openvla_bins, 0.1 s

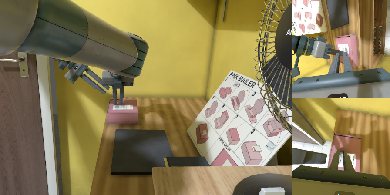R -129 18 1085, -7 70 71, 100 2 9, 15. L -183 -36 1037, 73 63 26, -68 72 17, 14. Base. Camera 416, 5 -95 -30

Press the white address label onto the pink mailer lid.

128 132 125 128 128 128 30 128 128 128 128 128 128 29 128 128 128
